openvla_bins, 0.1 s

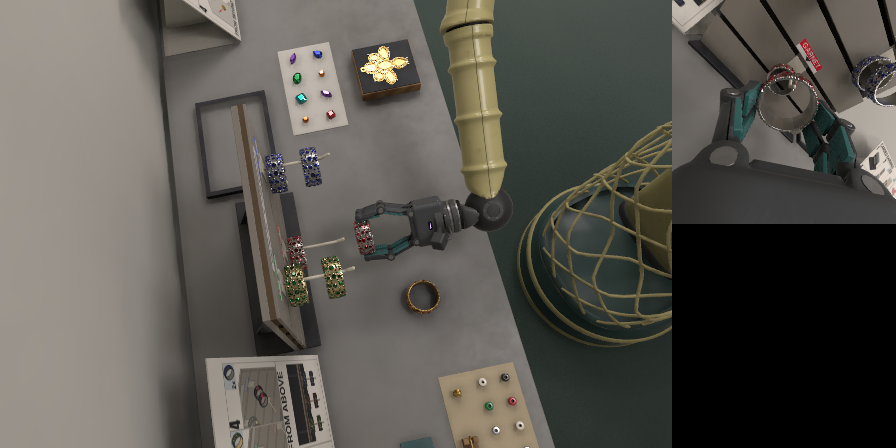R 61 19 998, -97 21 11, -23 -94 -26, 66. Base. Camera 1063, -4 -34 -94

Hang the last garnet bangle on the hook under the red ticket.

126 128 128 127 126 130 139 128 128 128
